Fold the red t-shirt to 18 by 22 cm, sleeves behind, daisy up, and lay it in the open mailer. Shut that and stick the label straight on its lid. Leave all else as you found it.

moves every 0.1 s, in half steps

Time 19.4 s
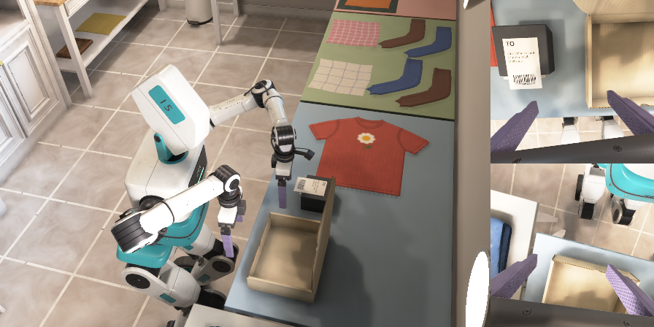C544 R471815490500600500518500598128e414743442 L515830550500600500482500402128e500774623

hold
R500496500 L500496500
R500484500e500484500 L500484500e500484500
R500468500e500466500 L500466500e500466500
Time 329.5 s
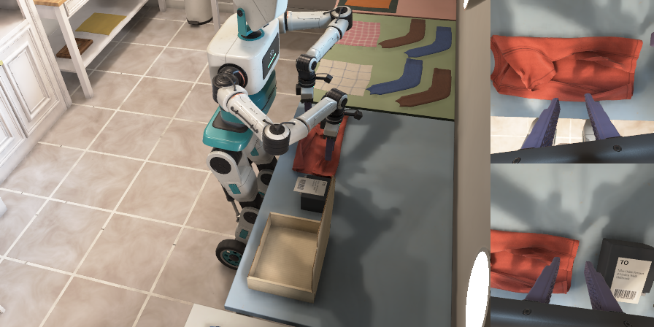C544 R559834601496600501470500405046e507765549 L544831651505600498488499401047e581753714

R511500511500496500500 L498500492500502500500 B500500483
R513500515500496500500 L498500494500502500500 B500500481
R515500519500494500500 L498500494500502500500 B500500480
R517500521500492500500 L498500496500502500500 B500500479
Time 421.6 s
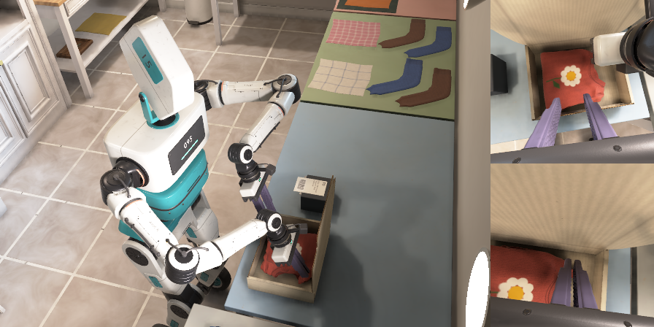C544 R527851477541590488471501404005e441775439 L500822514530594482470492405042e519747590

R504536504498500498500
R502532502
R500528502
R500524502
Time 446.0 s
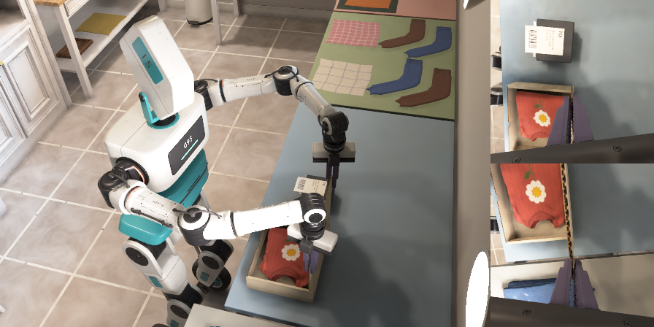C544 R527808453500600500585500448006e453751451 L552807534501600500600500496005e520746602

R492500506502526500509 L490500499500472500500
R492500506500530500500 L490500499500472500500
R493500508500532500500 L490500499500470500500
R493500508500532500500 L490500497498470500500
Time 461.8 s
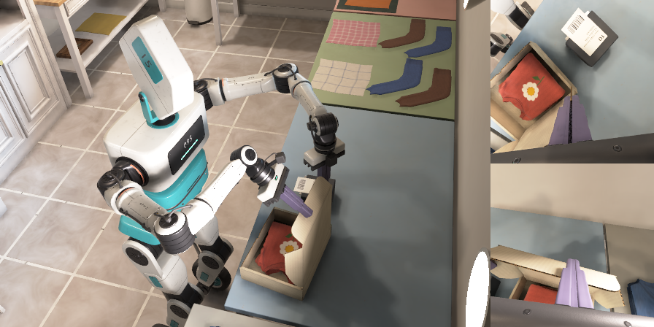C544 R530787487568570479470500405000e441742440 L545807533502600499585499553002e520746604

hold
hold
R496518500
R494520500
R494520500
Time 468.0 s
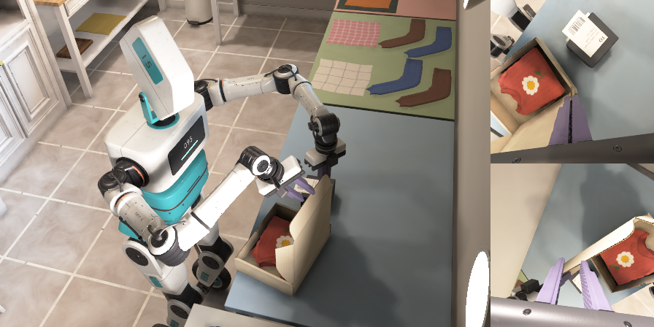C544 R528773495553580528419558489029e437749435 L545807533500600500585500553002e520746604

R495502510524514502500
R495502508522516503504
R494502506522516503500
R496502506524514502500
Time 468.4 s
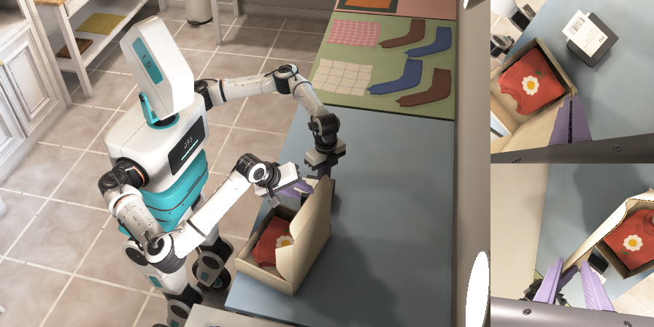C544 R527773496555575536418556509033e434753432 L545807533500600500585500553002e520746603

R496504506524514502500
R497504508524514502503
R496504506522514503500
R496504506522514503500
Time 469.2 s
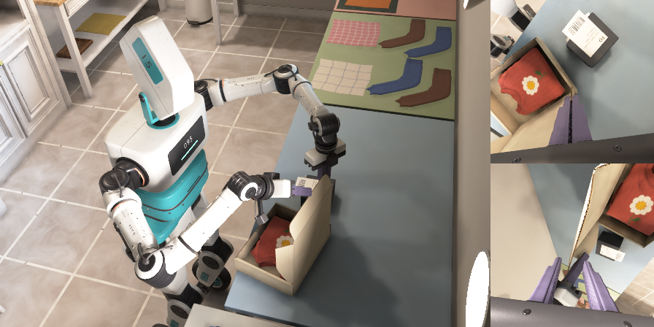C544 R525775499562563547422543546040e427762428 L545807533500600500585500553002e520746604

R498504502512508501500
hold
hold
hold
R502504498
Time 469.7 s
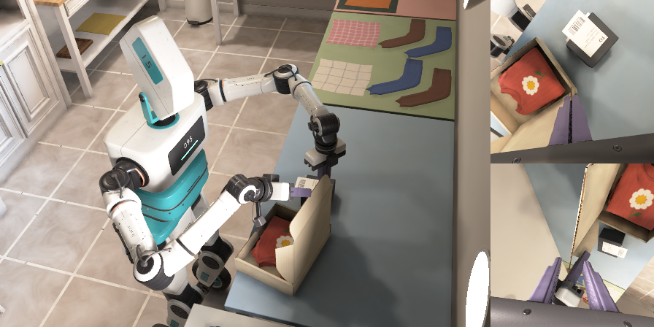C544 R525776499563561548423541549040e426763427 L545807533500600500584500553002e520746603

R504508498502500500495
R504512498
R506514498500500500491
R506518496
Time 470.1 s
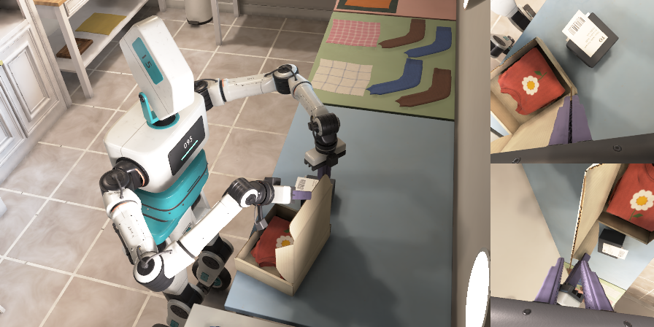C544 R526778499563561548423541549031e426765427 L545807533500600500585500553002e520746604

R508522496500500500496
R510526493
R510526493500500500495
R508524494
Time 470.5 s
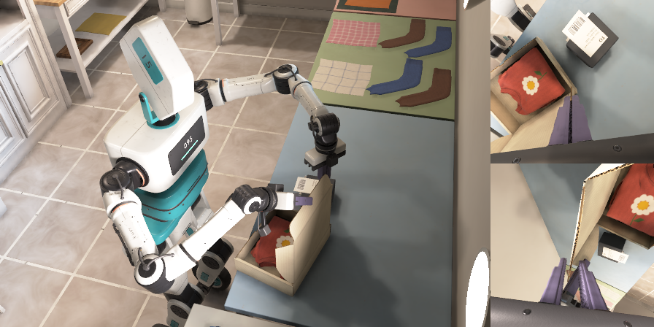C544 R528784497563561548423541549022e426767427 L545807533500600500585500553002e520746604

R508522494
R508518496
R506516498500500500496
R504514498
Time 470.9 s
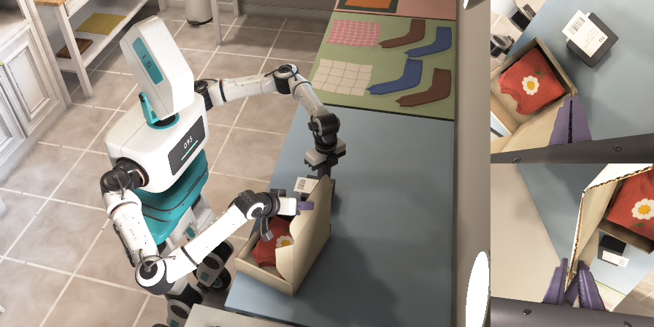C544 R530787496563561548423541549018e426769427 L545807533500600500585500553002e520746604

R504510498
Re498494498
hold
hold
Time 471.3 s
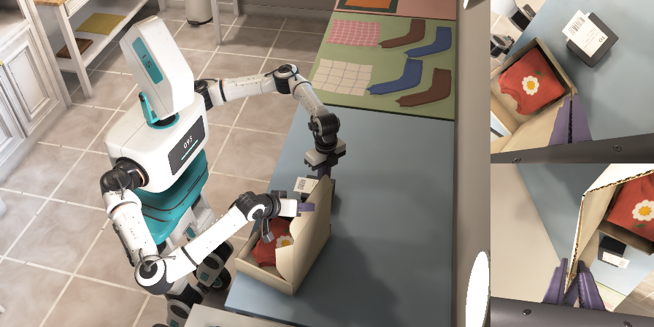C544 R530789496563561548423541549018e426769427 L545807533500600500585500553002e520746604

R500500500500500500482
hold
hold
hold
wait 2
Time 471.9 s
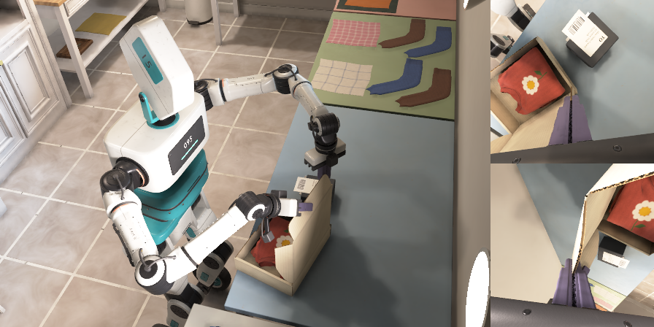C544 R530788496563561548423541549002e426769427 L545807533500600500585500553002e520746604

R500502500
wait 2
R502502498500500500500
R504502498498496498500
R506502496496494494500
R506502496496494492500
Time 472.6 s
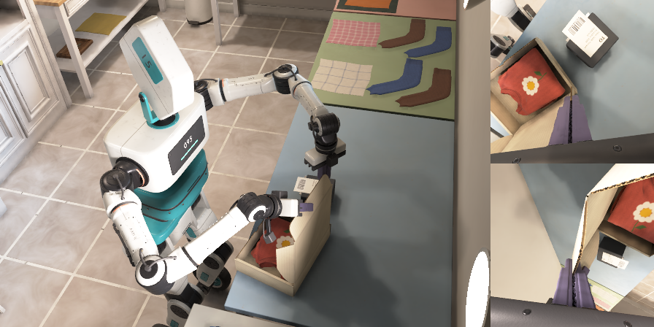C544 R531788496563561549422543546002e426769427 L545807533500600500584500554002e520746603

R508504494496492492500
R510504493495490490500
R510504493495490488500
R512504493495490488500
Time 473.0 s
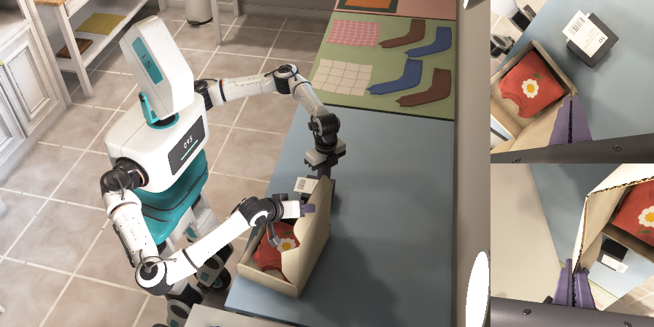C544 R532789495563558551423550539002e425771428 L545807533500600500584500554002e520746603

R511504491495488488500
R511504491495488486500
R512504493493490484500
R510504495493490482500
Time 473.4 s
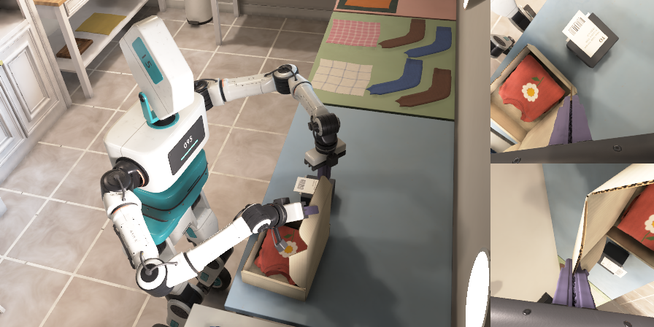C544 R535789493564554554425559530002e425773428 L545807533500600500584500554002e520746603

R508504496493492480500
R506504496493492478500
R506506496492494474500
R504506498492496472500
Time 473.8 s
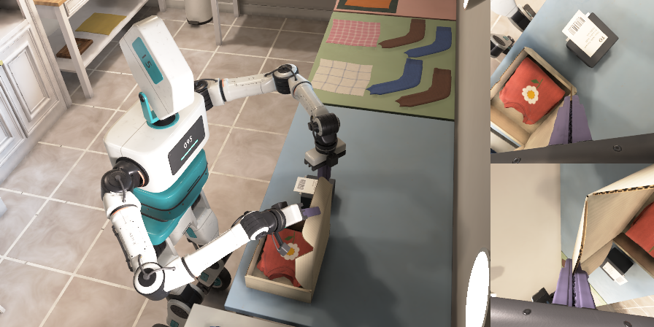C544 R536790493569547556434572522002e422777427 L545807533500600500584500554002e520746603

R502506498492498472500
R500506498492498474500
R500506498492500474500
R498506500492500472500
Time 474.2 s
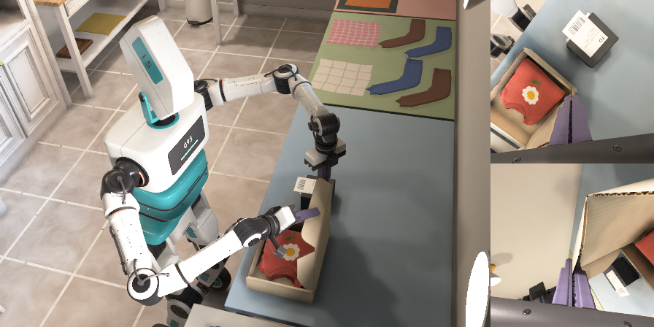C544 R535791493576536554449584516002e417782426 L545807533500600500584500554002e520746603

R498506500492500474500
R500504500493500476500
R500504500495500480500
R500502500495500484500
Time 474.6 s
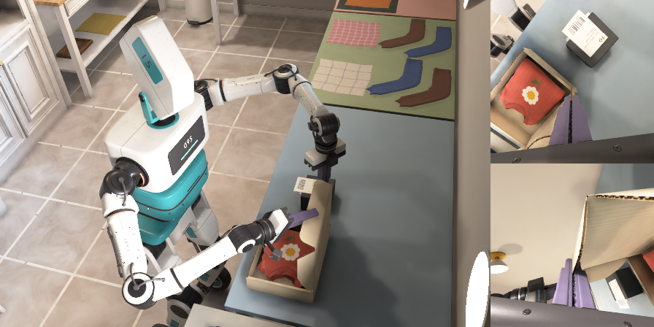C544 R535792493581526552464592511002e413786426 L545807533500600500584500554002e520746604

hold
hold
hold
hold
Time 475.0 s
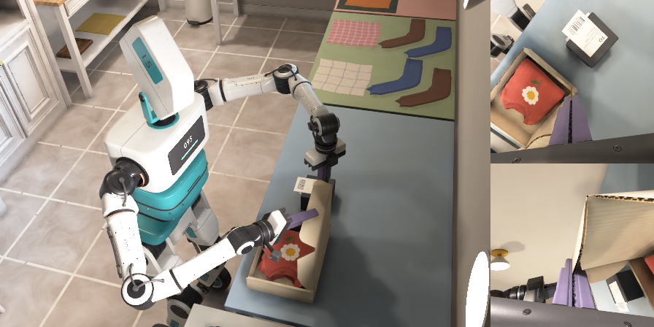C544 R535792493582524552466594510002e412787427 L545807533500600500584500554002e520746604

R500502498497502490500
R500502500495502484500
R500504500495500482500 L498500500
R502504500495500480500
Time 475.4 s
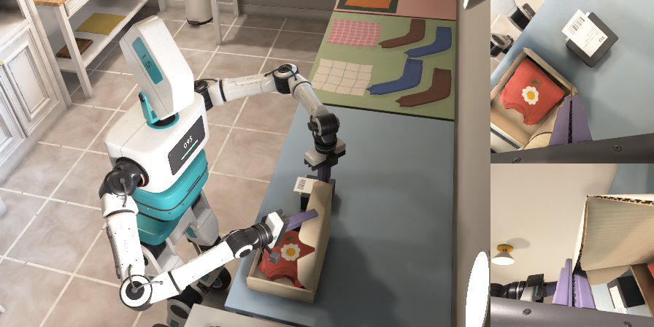C544 R535793493584517552476597507002e410789427 L545807533501600500584500554002e520746604

R502504498495502480500
R500504500493502478500
R500504500493500476500e492512504
R502504500493500476500e491536517
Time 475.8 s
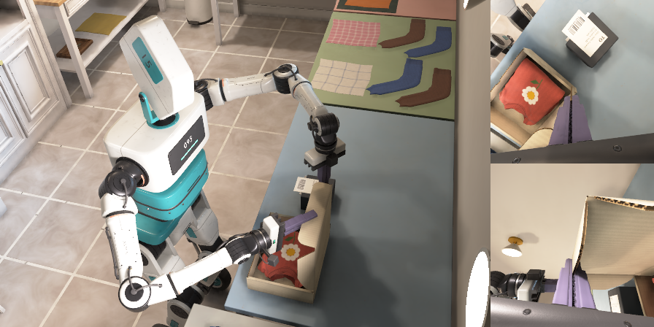C544 R534794493586506551492600502002e408792428 L545807533501600500584500554002e520746604

R502504502493500476500
R502504502492502472500
R502504502492502470500
R502504500492502470500
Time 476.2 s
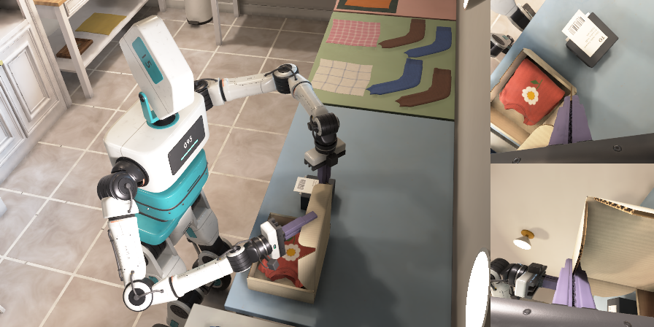C544 R535795493585493552510599497002e405810439 L545807533501600500584500554002e520746604

R502504500492502472500
R502502500492502472500
R502502502492502472500
R502502502492502474500
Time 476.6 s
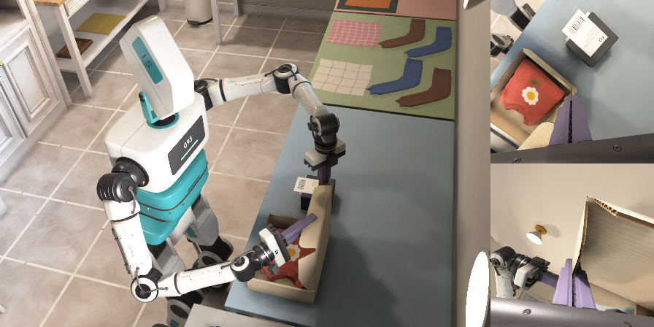C544 R535796492583480553529595491002e405824456 L545807533501600500584500554002e520746604

R502502502493502476500
R502502502493502476500
R502500502495502478500
R502500502495502480500
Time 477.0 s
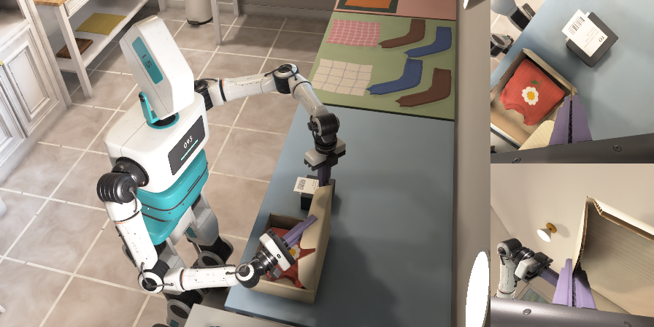C544 R535797492579470554543589487002e408829466 L545807533501600500584500554002e520746604

R504500500495502482500
R504500500495502482500
hold
hold
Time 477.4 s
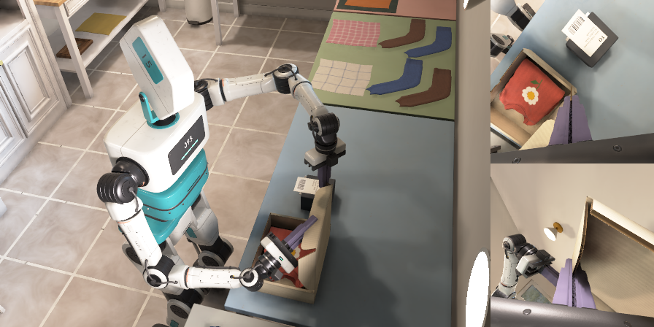C544 R535798492576465554551585484002e411830471 L546807533501600500584500554002e520746604

hold
hold
R500496500502502506500
R500494502505502514500
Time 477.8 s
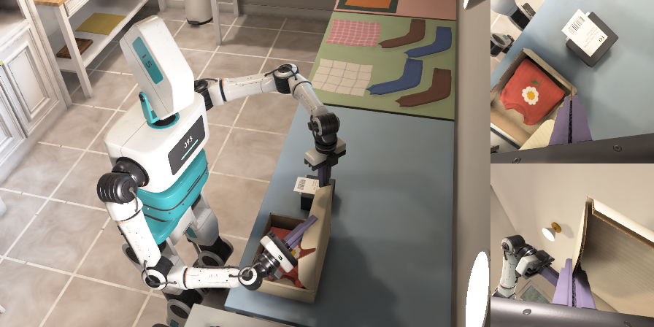C544 R535797493578467554547587485002e410830470 L546807533501600499584500554002e520746604

R498494500507502518500
R498494500507502520500
R500494500509502521500
R500492500507500524500
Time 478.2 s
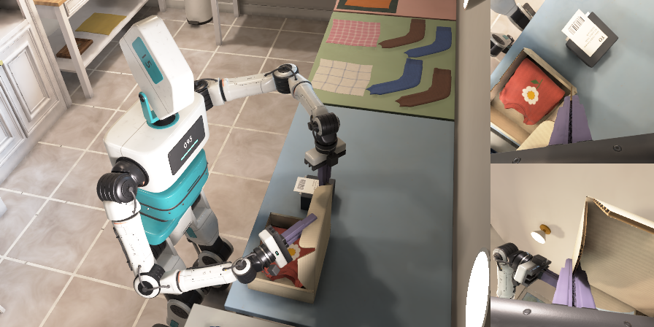C544 R535797493583478552532594490002e406827461 L546807533501600500584500554002e520746604

R500492500510500525500
R500492502510500527500
R500490502510500529500
R500490502510500531500
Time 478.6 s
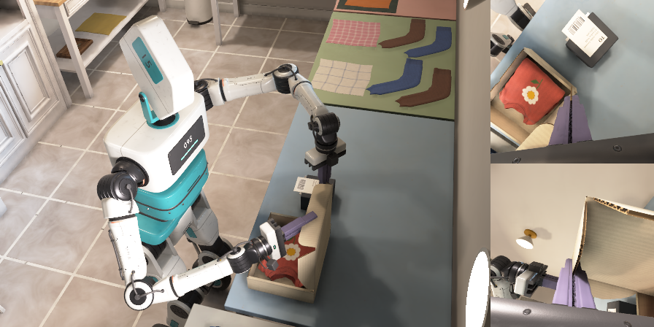C544 R535795493586494551509600497002e404814442 L546807533500600500584500554002e520746604

R502492502510500529500e519390415
R502492500510498525500e520400439
R500492500510498525500e518422461
R500492500510500527500e513456481
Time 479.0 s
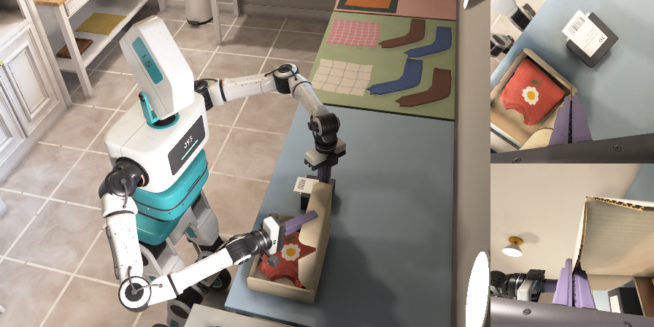C544 R535794493586507551490600503002e408792427 L545807533500600500584500554002e520746604

R502492502510502527500
R502492502510500527500
R504494500510500525500
R504494500509500523500
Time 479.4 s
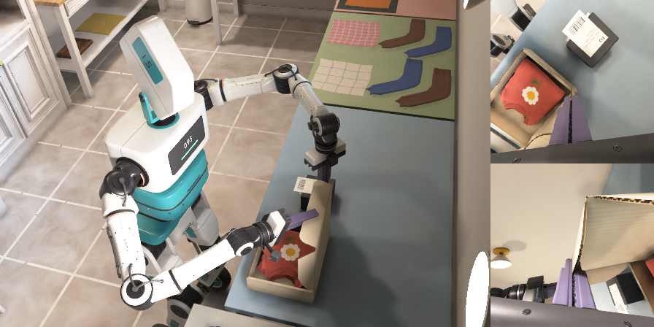C544 R535792492582523552467594510002e411787426 L545807533500600500584500554002e520746604

R502496500507500520524 L500500498500500500516
R502496502507500518500
R502496502507502516500 L500500500
L502500502
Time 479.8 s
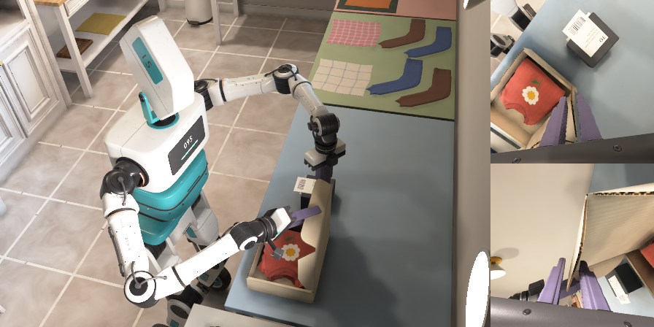C544 R535791493579531553455588515026e415784426 L545807533500600500584500554018e520746604

R500500498500500502500
L502500502
hold
hold
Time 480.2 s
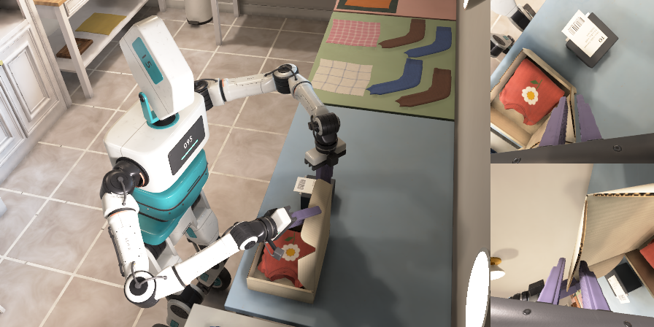C544 R535791492579532553455588514026e415784426 L546807533500600500584500554018e520746604

R484496499500500500503 L495490510500500500503
R466492496 L489480521502500500504
R460488495 L487476523
R463488492 L489478521500500500506
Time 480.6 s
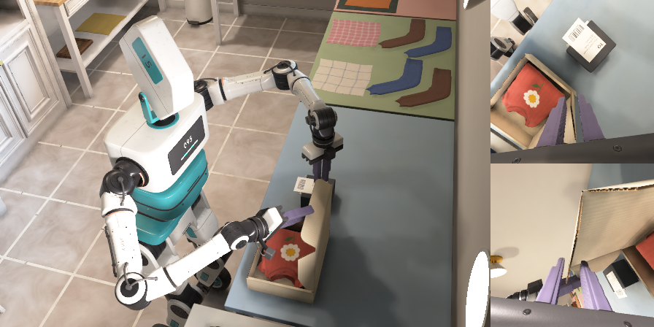C544 R528789491579532553455588514029e410783424 L543803537500600500584499554024e519744607

R469490490 L493480518
R471488490500500500504 L493480516e495484518
R475486488 L495480512
R481486485500498500503 L497480508500498500504
